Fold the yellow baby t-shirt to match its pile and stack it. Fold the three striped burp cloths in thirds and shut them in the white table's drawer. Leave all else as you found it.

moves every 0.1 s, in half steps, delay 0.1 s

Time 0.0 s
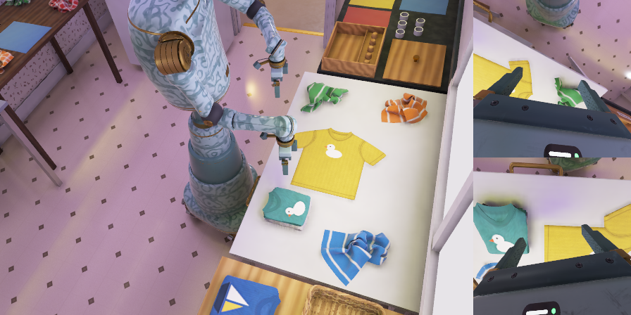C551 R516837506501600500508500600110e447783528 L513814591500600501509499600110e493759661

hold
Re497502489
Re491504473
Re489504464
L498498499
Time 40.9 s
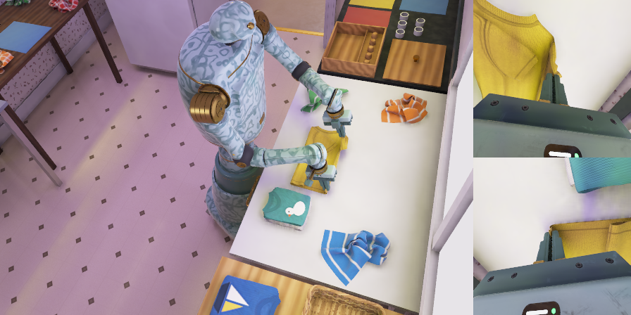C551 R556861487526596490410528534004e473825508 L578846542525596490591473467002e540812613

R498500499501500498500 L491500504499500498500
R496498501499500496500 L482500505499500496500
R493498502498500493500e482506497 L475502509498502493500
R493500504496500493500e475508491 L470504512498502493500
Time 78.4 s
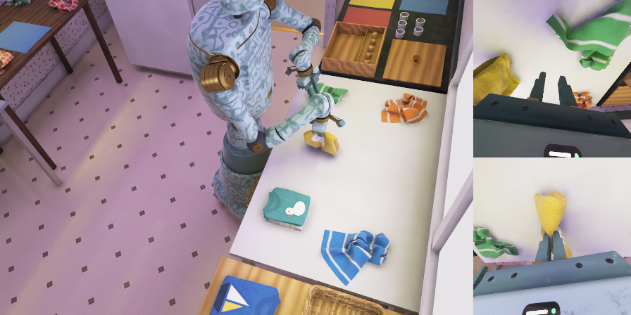C551 R554832538506599516466517408006e489812515 L554831593532594489562488577025e556794668

R500456500e497458510 L500458500e499450502
R500458500e497458510 L499458502e499450502
R498460499e497458512 L500460500e499450502
R498470501e493464525 L498470499e495454505
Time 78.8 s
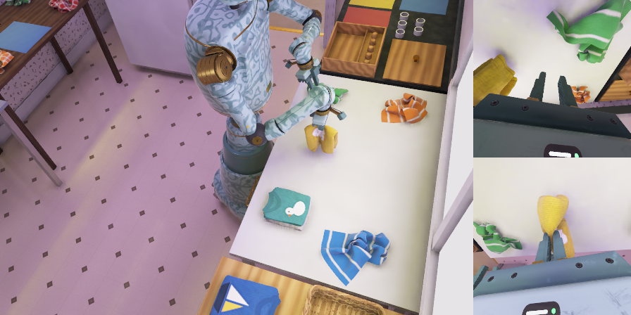C551 R554823538506599516466517408006e488803517 L555822593532594489562488577025e556783668

Re493478525 L498484499e496470505
hold
R500500500
hold
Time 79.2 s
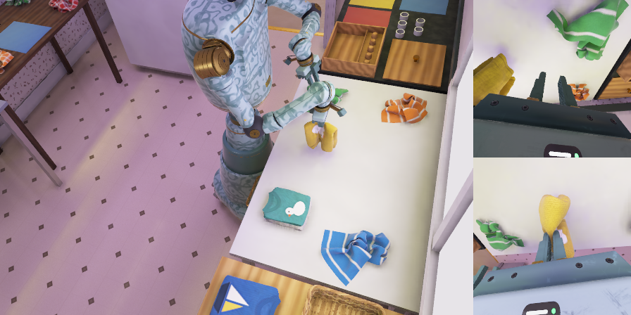C551 R554819538505599516466517408006e487798521 L554818593532594489562488577025e555777669

hold
hold
hold
hold
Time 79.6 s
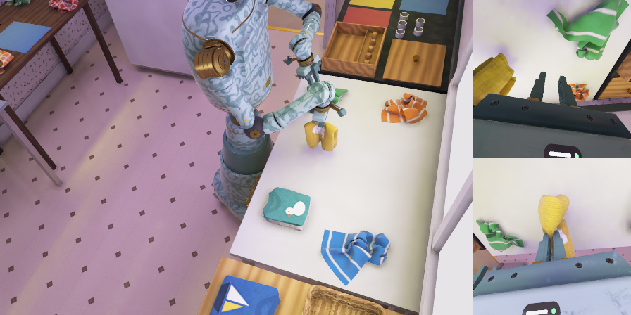C551 R554819538506599516466517408006e487798521 L554818593532594489562488577025e555777669

hold
hold
hold
hold
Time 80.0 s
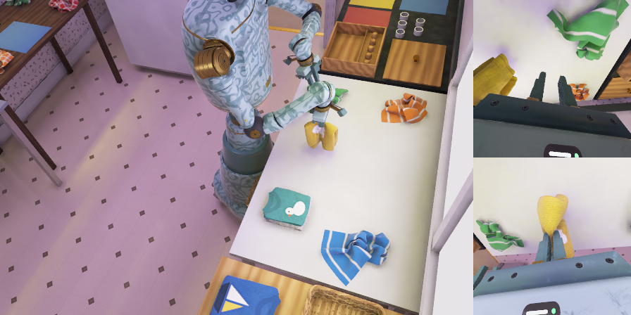C551 R554819538506599516466517408006e487798521 L554818593532594489562488577025e555777669

hold
hold
hold
hold
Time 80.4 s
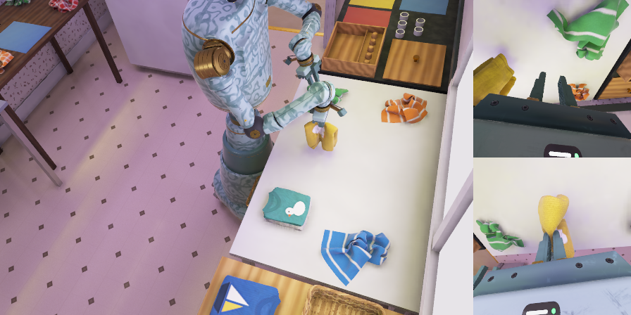C551 R554819538506599516466517408006e487798521 L554818593532594489562488577025e555777669

hold
hold
hold
hold
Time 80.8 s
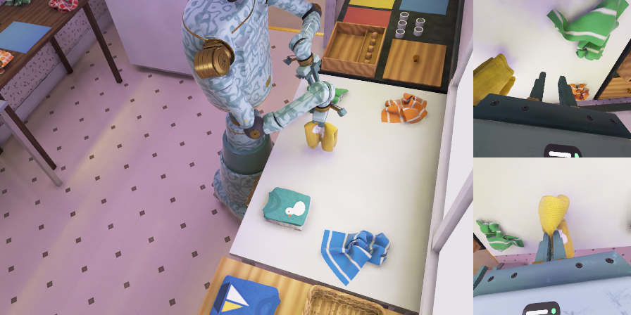C551 R554819538506599516466517408006e487798521 L554818593532594489562488577025e555777669

hold
hold
hold
hold
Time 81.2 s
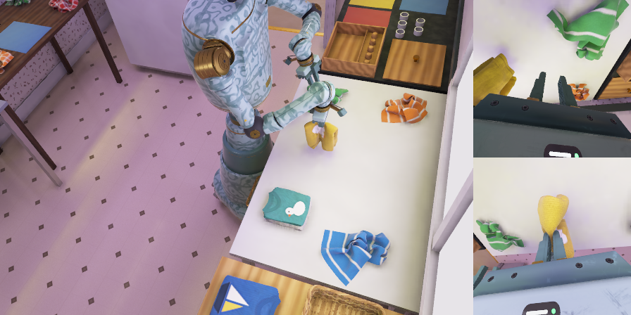C551 R554819538506599516466517408006e487798521 L554818593532594489562488577025e555777669

hold
hold
hold
hold
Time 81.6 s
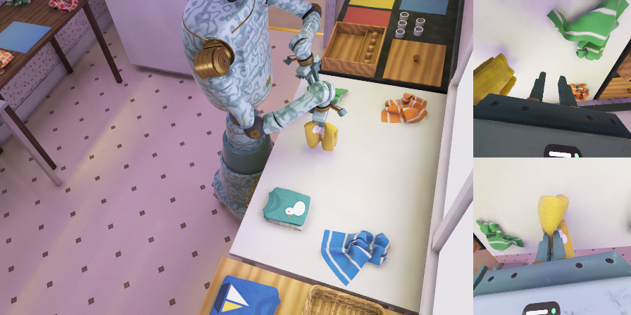C551 R554819538506599516466517408006e487798520 L554818593532594489562488577025e555777669

hold
hold
R498498499500502500500
R494498492500506500500
R488498484500512500500
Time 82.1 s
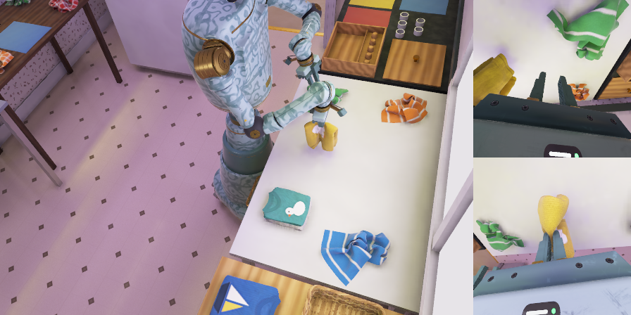C551 R554819538506599516465517408006e487798520 L554818593532594489562488577025e555777669

R482496474500520500500
R478494469500526500500
R474494466500528500500
R472496465500528500500
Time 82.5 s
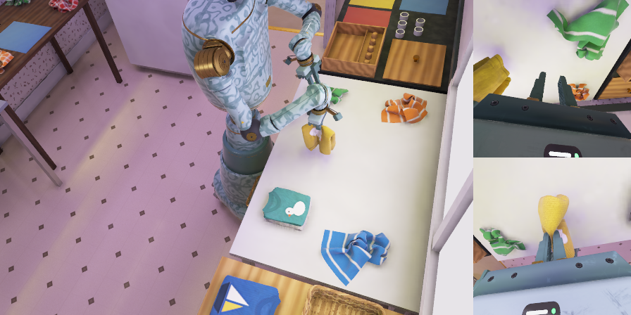C551 R551818533508599515453517413006e483799517 L554818593532594489562488577025e555777669

R472496465500528500500
R470496465500528500500
R470496465500528500500
R470496467500528500500
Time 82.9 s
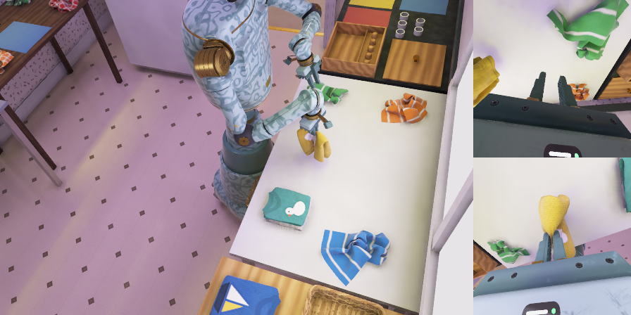C551 R545817525511598513436517425006e476800513 L554818593532594489562488577025e555777669

R470496467498528499500
R468498466499528502500
R466498466499528502500
R466498466500528500490
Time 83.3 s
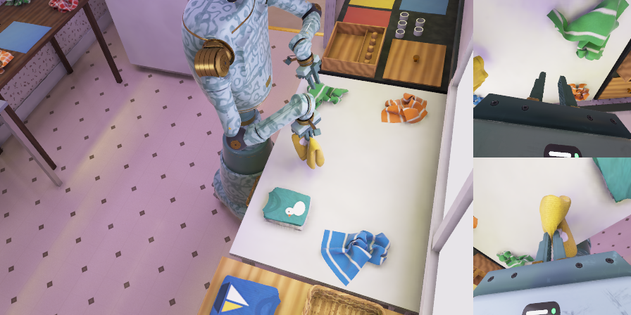C551 R538817517514599510421517442006e467800508 L554818593532594489562488577025e555777669

R466498466500528500500
R464496465499528502500
R462496466498528506500
R459498468498528506500
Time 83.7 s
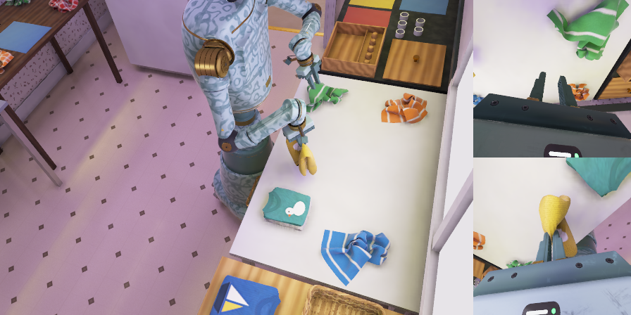C551 R530816510515599507410516459005e459800505 L554818593532594489562488577025e555777669

R459498470498526506500
R456500471498526506500
R454498471498528506500
R454498473500528506500
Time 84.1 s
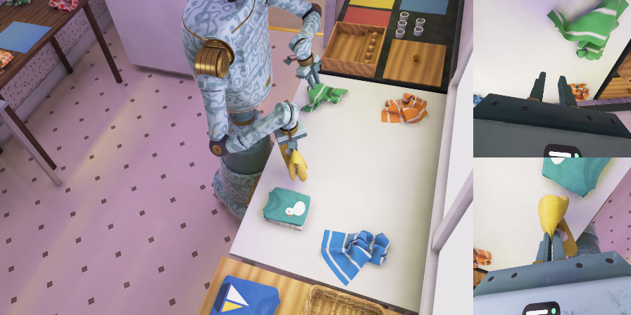C551 R522816504512599504404513475005e453798501 L554818593532594489562488577025e555777669

R452498470500528506500
R452500470498528506500
R453498468498528506500
R453498466498526506500
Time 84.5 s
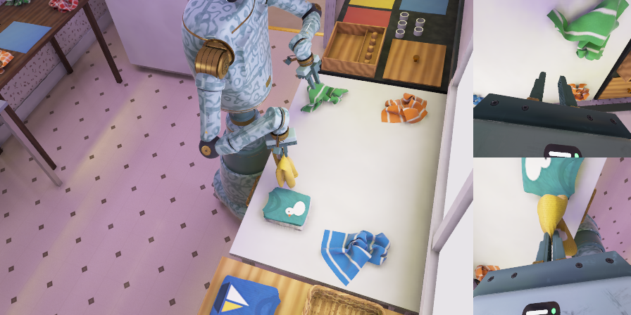C551 R513816497509600502400509496005e444796498 L554818593532594489562488577025e555777669

R456498465498526506500
R457500461500528508500
R458500457500526508500
R459500455500522508500
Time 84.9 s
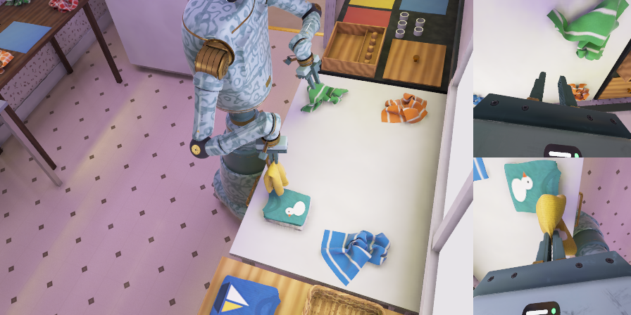C551 R503816490505600500401505516005e436793497 L554818593532594489562488577025e555777669

R460502451502520509500
R463504448502518509500
R469504456500514506500
R478502469501510504500
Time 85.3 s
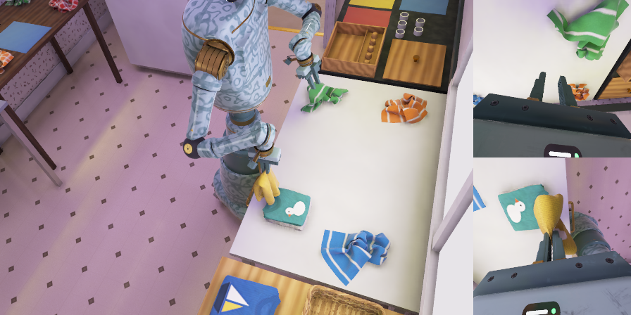C551 R495816479499600501405498530005e431790495 L554818593532594489562488577025e555777669

R490500485
hold
hold
hold
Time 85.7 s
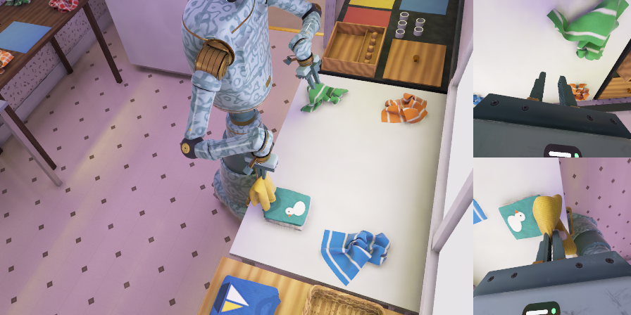C551 R492817475497600501406496534005e430789494 L554818593532594489562488577025e555777669

hold
hold
hold
hold
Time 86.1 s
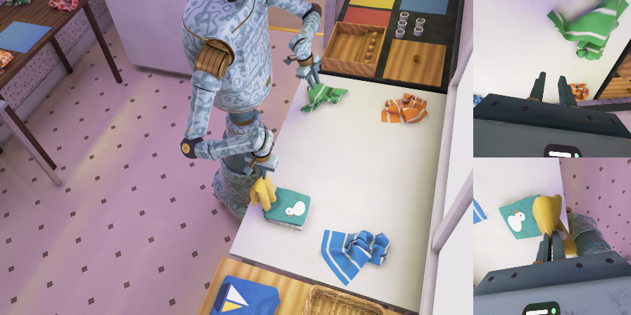C551 R492817475497600501406497534005e430789494 L554818593532594489562488577025e555777669

hold
hold
hold
hold
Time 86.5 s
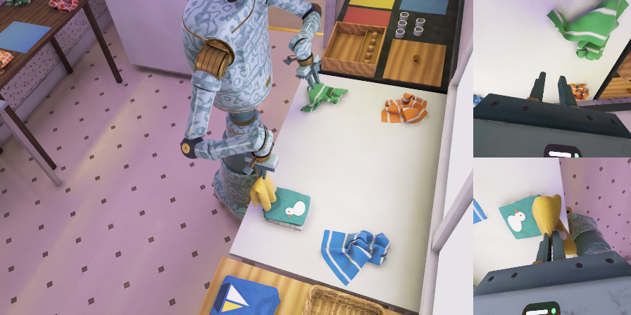C551 R492817475497600501406497534005e430789494 L554818593532594489562488577025e555777669

hold
hold
hold
hold
